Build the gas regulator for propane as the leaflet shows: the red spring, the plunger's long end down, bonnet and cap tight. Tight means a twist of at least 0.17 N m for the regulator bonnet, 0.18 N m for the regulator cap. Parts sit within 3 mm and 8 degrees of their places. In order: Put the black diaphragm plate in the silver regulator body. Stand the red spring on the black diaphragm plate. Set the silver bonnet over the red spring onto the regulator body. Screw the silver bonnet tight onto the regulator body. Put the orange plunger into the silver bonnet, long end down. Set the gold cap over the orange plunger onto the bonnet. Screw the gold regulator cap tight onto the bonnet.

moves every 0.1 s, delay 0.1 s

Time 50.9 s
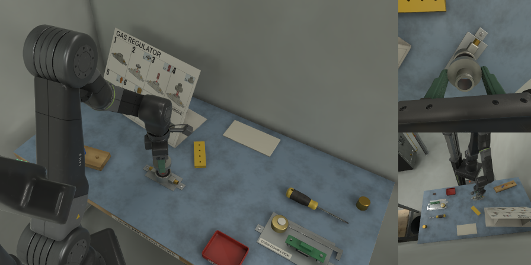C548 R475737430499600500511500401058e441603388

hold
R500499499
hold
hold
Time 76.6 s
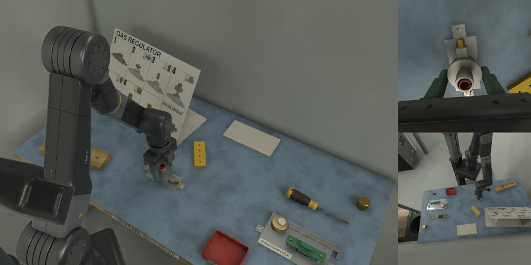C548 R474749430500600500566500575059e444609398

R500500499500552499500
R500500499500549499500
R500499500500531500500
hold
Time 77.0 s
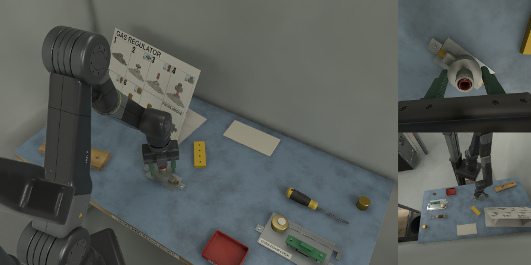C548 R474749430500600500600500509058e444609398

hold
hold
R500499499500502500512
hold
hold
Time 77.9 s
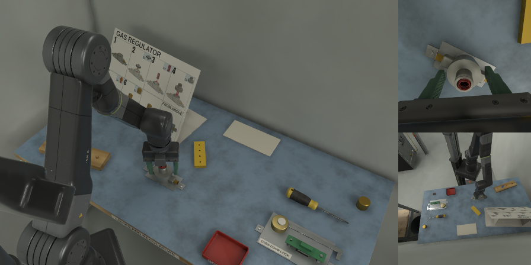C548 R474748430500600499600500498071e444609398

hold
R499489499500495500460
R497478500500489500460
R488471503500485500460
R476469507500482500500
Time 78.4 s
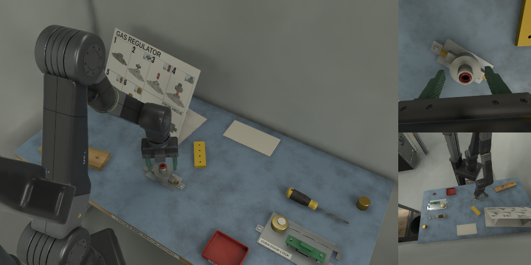C548 R473742430500600499600500509066e443606394

R462474511500481500475
R453481514500481500500
R449487515500481500500
R449490516500481500500
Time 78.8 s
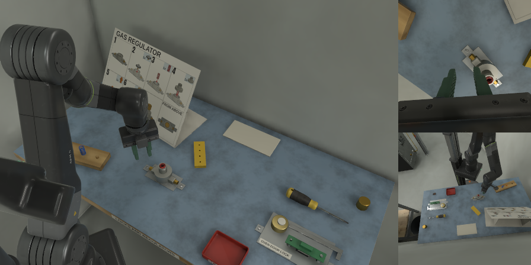C548 R456732436501600499593500538031e432600386

R448493516500481501500
R447496516500481501500
R447498516500481501500
R447500516500481501500
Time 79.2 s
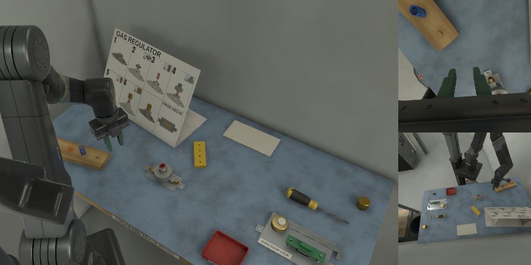C548 R433729443501600499578500563030e421599385

R448502516501481500500
R448504516501481500500
R448505516500481501500
R450508516500481501500
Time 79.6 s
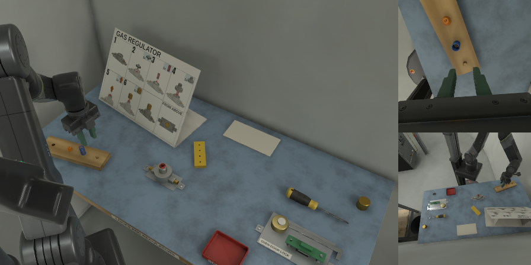C548 R409730450501600500556499583030e410602388

R456510513500481501500
R465511510500482501500
R478512506500484501500
R489511503500488501500
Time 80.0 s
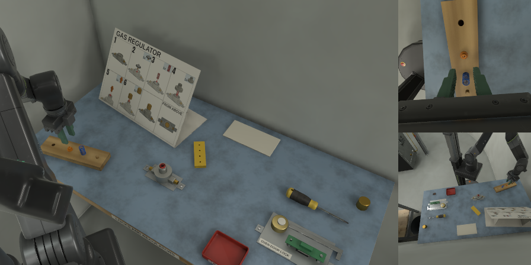C548 R391735456501600500530500595030e400606394

R496506501500494500500
R499501500501498500500
hold
hold
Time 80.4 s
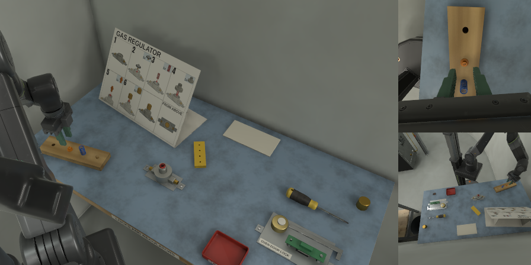C548 R389737456501600500522500598030e398609396

hold
hold
R501500499
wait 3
R500506499
R500513499
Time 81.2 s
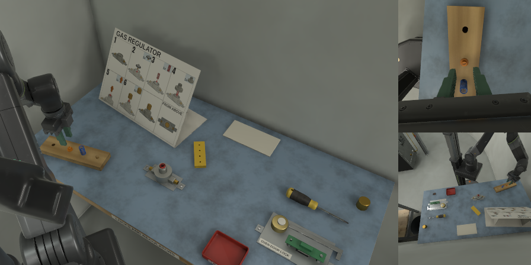C548 R390738456500600501522499598030e398608396

R500519499
R500520499
R500516499
R500510499500500500470
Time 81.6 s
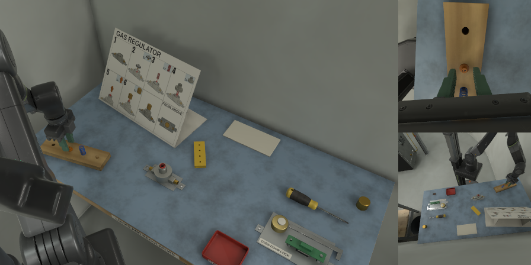C548 R389746456500600500522500598030e395612401

R500505499
R500503499
hold
hold
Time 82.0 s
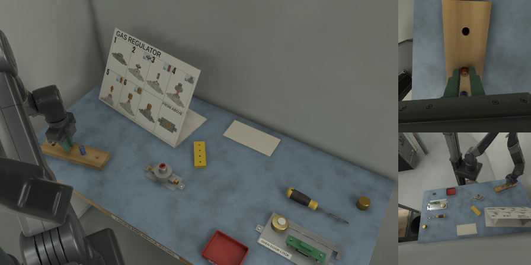C548 R389749456501600500522500598011e395614403

hold
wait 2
R501492499
R501484499500499500500
R505476498500495500500
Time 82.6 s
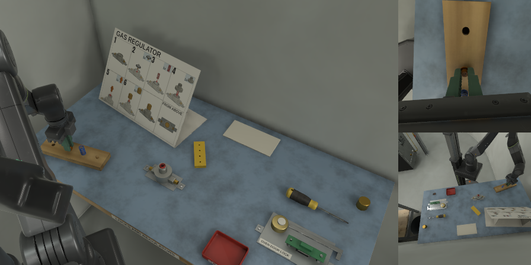C548 R390747456501600500522500598011e395613402

R512471496500490500500
R526472491500486500500
R538477487500483500500
R545483485499481500500
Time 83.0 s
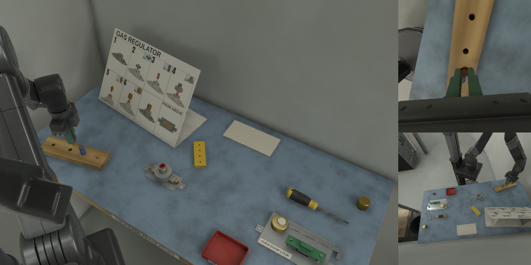C548 R398735454500600501505499600011e401607395

R547488484499481500500
R548492484500481500500
R548493484500481500500
R548494484500481499500
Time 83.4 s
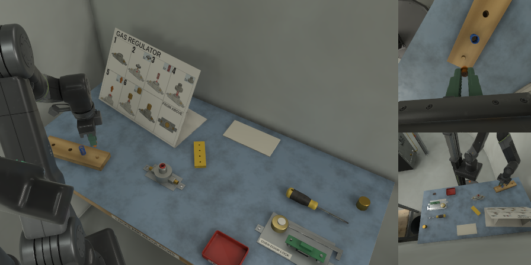C548 R419730447499600500475500597011e412601388

R548496484500481499500
R548497484500481499500
R548498484500480500500
R548499484500480500500
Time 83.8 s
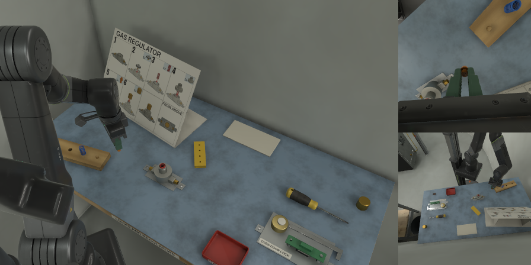C548 R438729442500600500452500588011e422599384

R548500484500481499500
R548501484500481499500
R546502484500481499500
R540502487500481499500
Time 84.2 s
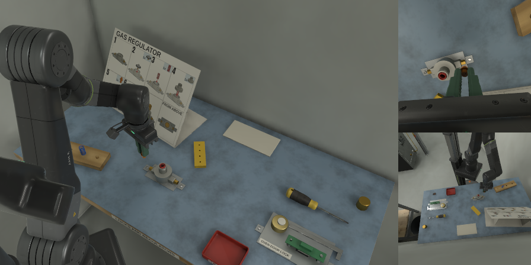C548 R462729434499600501425499567011e432599383

R531503490500481499500
R519506493500484500500
R509507496500488500500
R503504499500493499500
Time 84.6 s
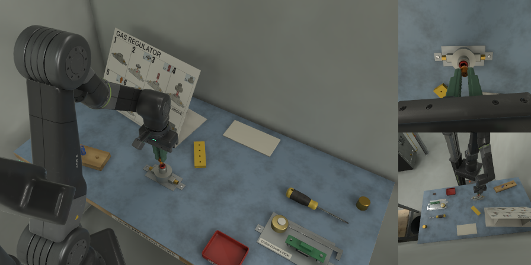C548 R474731430499600501411499545011e439600384

hold
hold
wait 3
R498499499
hold
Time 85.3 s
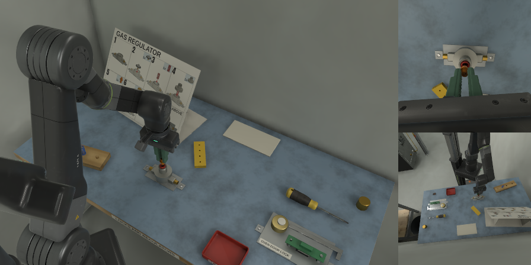C548 R475732430500600500409500542011e439601385

hold
R499500499
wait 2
R499500499
R499501499
R499503499
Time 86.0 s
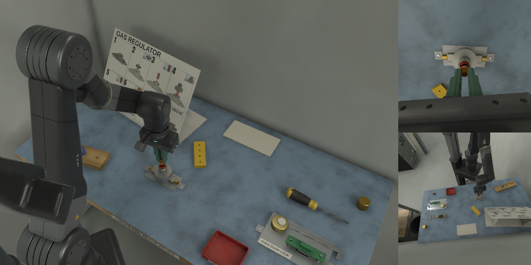C548 R474732430500600501409500542011e439601385

R499504499
R499505499
R499505499
R499505499
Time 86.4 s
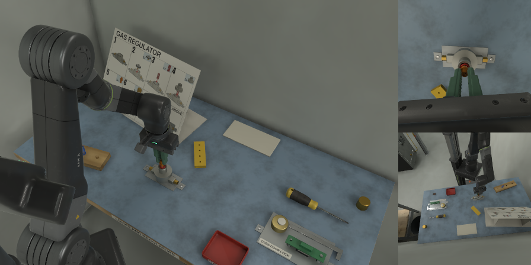C548 R474734430500600500409500542011e440601386

R499505499
R500504499
R500503499
R499502499
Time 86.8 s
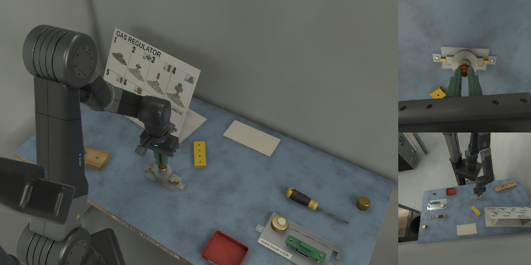C548 R474737430500600500409500542011e441602388

R499501499
hold
hold
R499500500500500500513
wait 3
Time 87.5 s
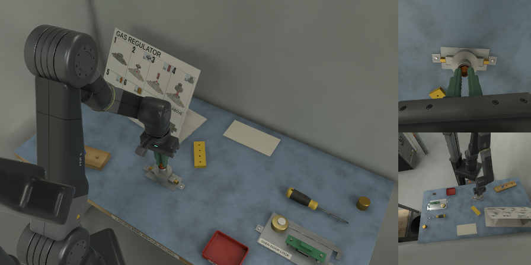C548 R474737430500600500409500542011e441603389

hold
hold
hold
hold
R499489499
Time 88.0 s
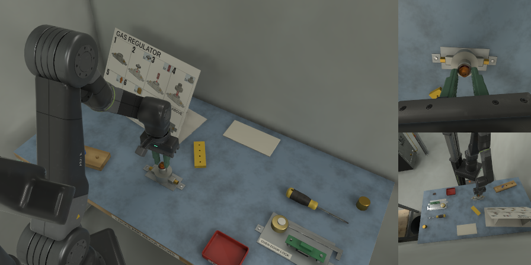C548 R474737430500600500409500542024e441603389

R499480499
R499480499
R500485499
R500491499
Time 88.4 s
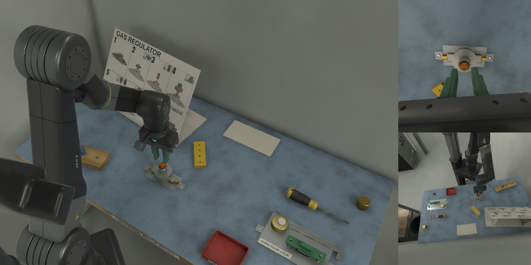C548 R474730430500600501409500542024e439600384

hold
hold
hold
B498498500
B491494500
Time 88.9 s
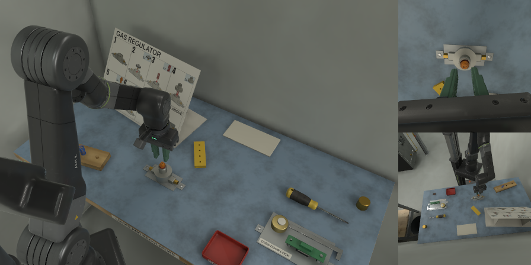C548 R474729430500600500409500542024e438599382

B480488500
B470481500
B462475500
B455471500
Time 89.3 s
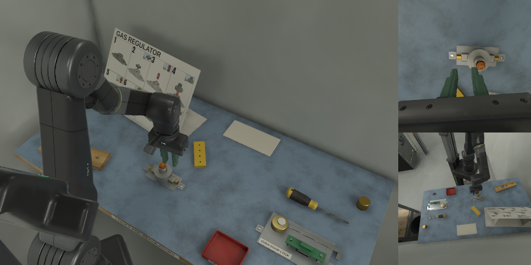C548 R484729424500600500409500542024e446599377

R500500500 B450469501
B448467501
B447466500
B448467500
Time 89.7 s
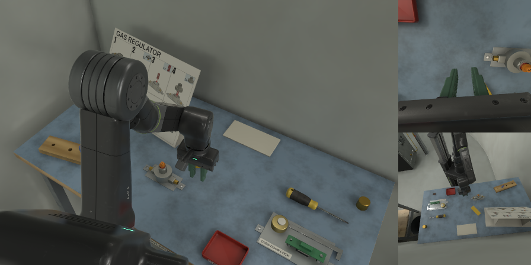C548 R506729410500600500409500542024e468599364

B452469500
B457472500
B464477500
B472482500
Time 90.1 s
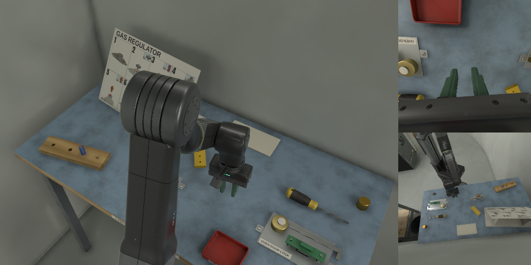C548 R528729396500600501409500542024e490599350

B482488500
B492495500
hold
hold
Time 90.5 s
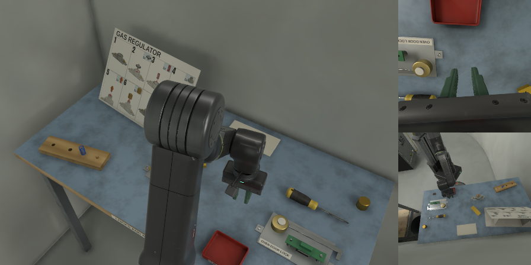C548 R534729392500600501409500542024e498599344

hold
hold
hold
hold
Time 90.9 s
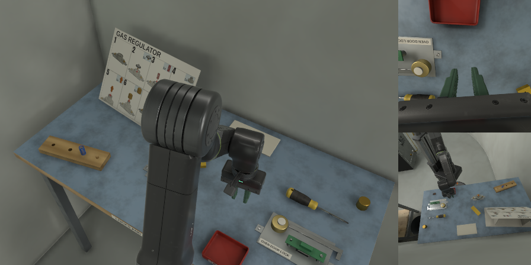C548 R534729392500600500409500542024e498599345

hold
R508499500500496500530
R518500501500491500500
R528500501500486500500
R535500502500483500500
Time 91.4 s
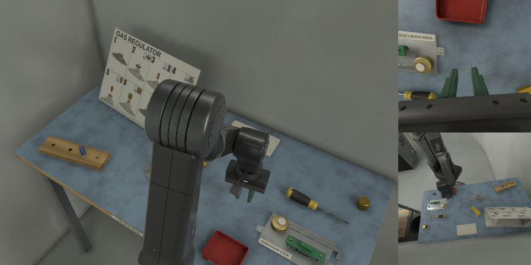C548 R538729393500600500407500535026e500600346

R540500503500483500500
R543501503500483500500
R544501502500483499500
R545501503500483499500
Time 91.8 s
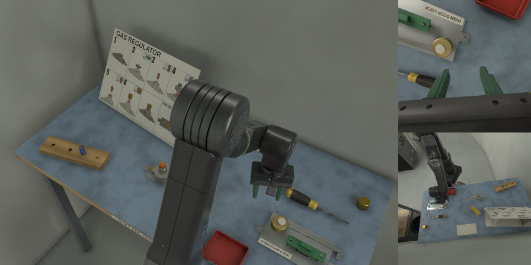C548 R553729394499600500401499513054e510604349

R545501503500482500500
R544502503500482500500
R544502503501483499500
R544502503501483499500
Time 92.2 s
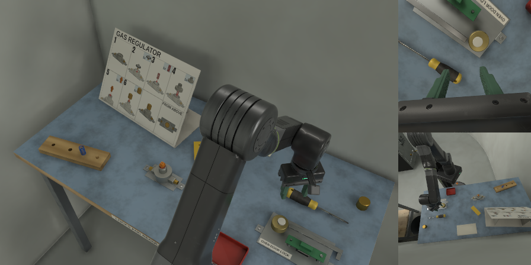C548 R576730396499600500401499483054e522610353

R544502502500483500500
R545503503500483500500
R545504503500483499500
R544504503500482499500
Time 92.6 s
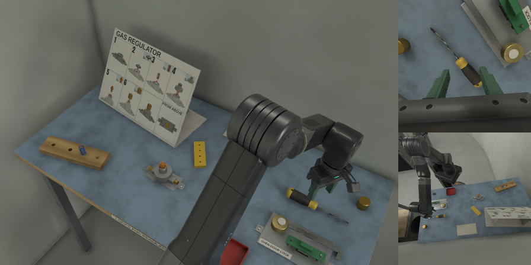C548 R596732398499600500409499458054e534619356

R544504503500482499500
R544506503500483499500
R543508503501483500500
R542509503501483500500
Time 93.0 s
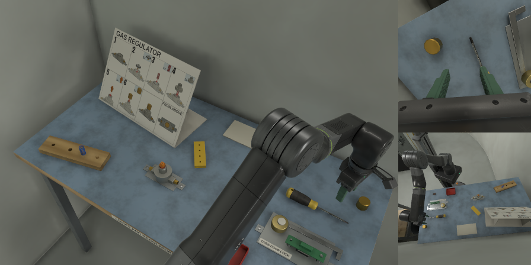C548 R616734399500600499424499435054e546631359

R536509503500483499500
R528510502500483499500
R518510501500486500500
R510509500500489500500
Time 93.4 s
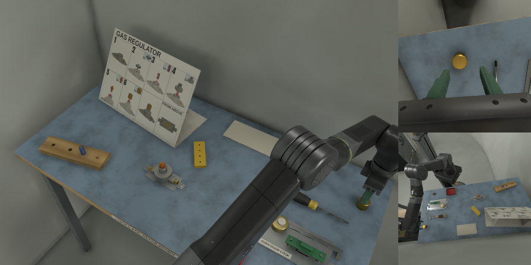C548 R631738401500600500441499419054e556645361

R503505500
R500501500
R499499500
hold
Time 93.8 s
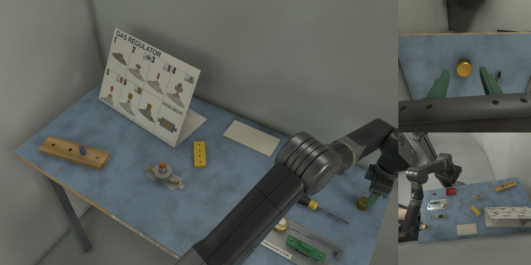C548 R636741401499600499453499412054e558649362

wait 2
R496504502
R494511503
R495520502
R497525500
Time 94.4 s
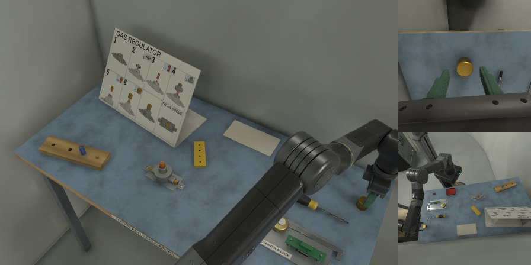C548 R634744402499600499452499412054e558650363

R499522500
R499513500501499500460
R499506500501499499460
R499503499500500499460
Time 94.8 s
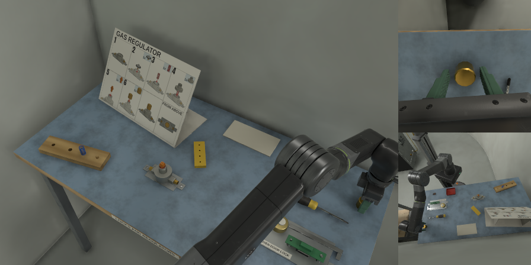C548 R634753402499600500453499412054e560654364

hold
R499500499500500500464
hold
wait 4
R499493500500496500500
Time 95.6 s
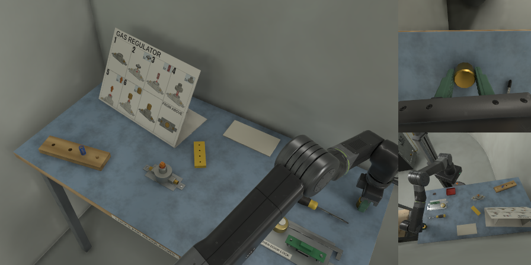C548 R634754402500600500453500412035e559654364

R497485500500491500500
R490476501500487500500
R480471503500485500500
R467472506500484500500
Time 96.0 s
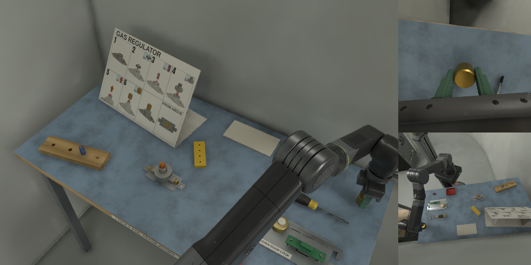C548 R631747402500600500467500406035e557650364

R456477508500484500500
R451481508500484500500
R449485508500484501500
R449488509500483501500
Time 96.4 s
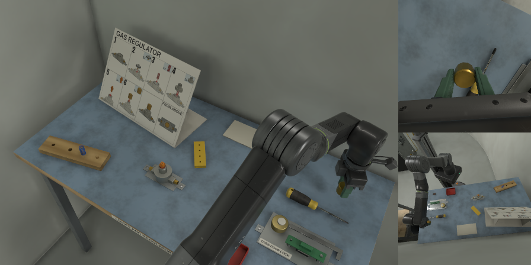C548 R612737406500600500491500400035e545634363

R449489509500483500500
R449491509500484500500
R449492508500484500500
R449493508500484501500
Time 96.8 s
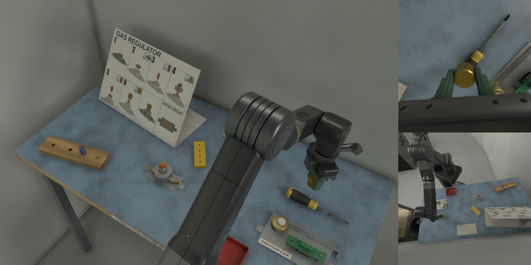C548 R589734410500600500517500401035e531622362

R448493508500484501500
R448494509500484500500
R448495509500484500500
R449496508500484501500
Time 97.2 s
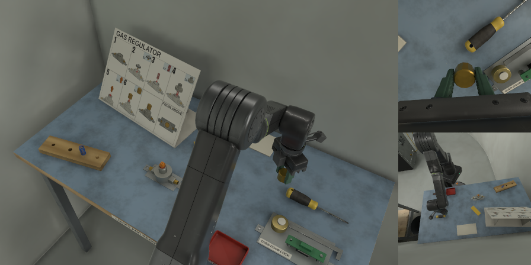C548 R566731414501600500541499409035e518615362

R449496508500484501500
R448496508500483500500
R448497509501483500500
R449497508501484501500
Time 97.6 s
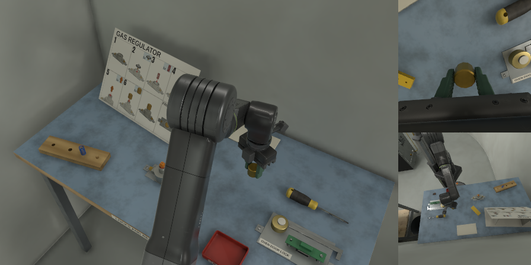C548 R543730418501600500563499422035e505610361

R449497508500484501500
R448498508500484500500
R448499509500484500500
R449499508500484501500
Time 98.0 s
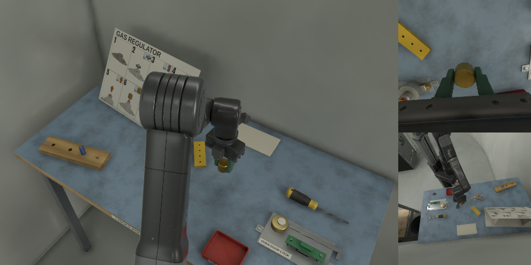C548 R520730422501600500580499440035e494607360

R449498508500484501500
R449499508500484500500
R448500508500484500500
R448501508501483501500
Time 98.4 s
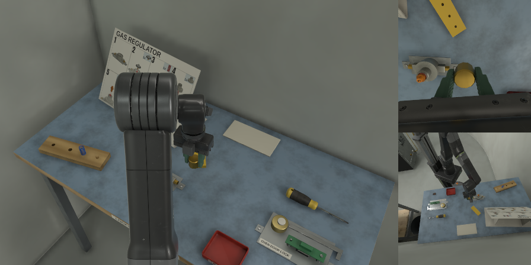C548 R497730426501600499593499462035e483607361

R451502508501484501500
R461505506500487500500
R472509504500490500500
R486511501500494501500
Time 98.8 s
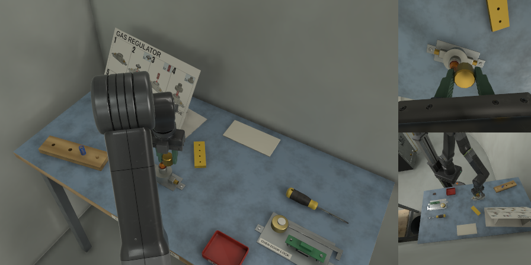C548 R478732429501600500599499484035e473608362

R497510499
R501506498
R500502499
hold
